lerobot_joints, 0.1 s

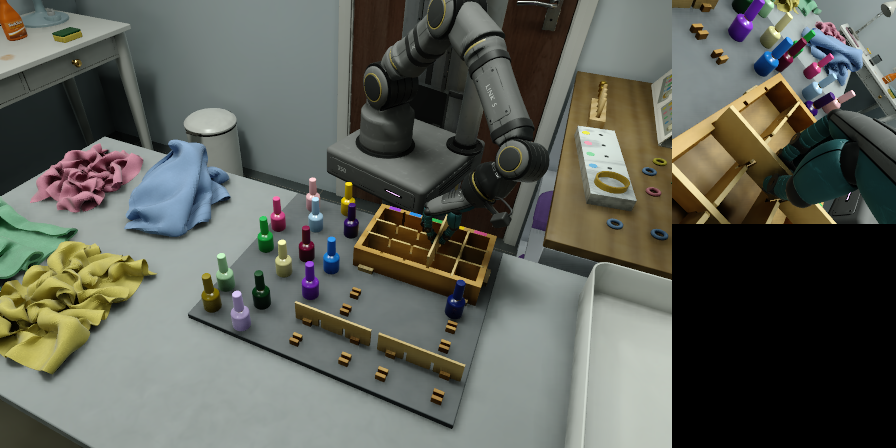R joints -74 35 -16 90 -17 82 135, 312 305 856, -4 0 -100, 33 -94 -2, 0, tips 12 32 104, 17 45 105, 4 44 105. Torso joints 472. Base. Camera 948 589 1439, -59 -50 -64, -65 76 1
{"j1.pos": -73.9, "j2.pos": 35.0, "j3.pos": -15.8, "j4.pos": 89.8, "j5.pos": -17.1, "j6.pos": 82.0, "j7.pos": 134.9, "grip.pos": 0, "thumb_x.pos": 12.4, "thumb_y.pos": 32.3, "thumb_z.pos": 104.3, "index_x.pos": 17.3, "index_y.pos": 45.1, "index_z.pos": 105.3, "middle_x.pos": 3.6, "middle_y.pos": 44.4, "middle_z.pos": 105.3, "t1.pos": 472.0, "forward.pos": 0.0, "left.pos": 0.0, "turn_left.pos": 0.0}

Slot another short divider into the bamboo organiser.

{"j1.pos": -73.6, "j2.pos": 35.9, "j3.pos": -15.6, "j4.pos": 89.4, "j5.pos": -16.9, "j6.pos": 81.4, "j7.pos": 134.9, "grip.pos": 0, "thumb_x.pos": 13.3, "thumb_y.pos": 42.2, "thumb_z.pos": 101.4, "index_x.pos": 16.9, "index_y.pos": 39.5, "index_z.pos": 103.3, "middle_x.pos": 3.8, "middle_y.pos": 41.2, "middle_z.pos": 103.7, "t1.pos": 472.0, "forward.pos": 0.0, "left.pos": 0.0, "turn_left.pos": 0.0}
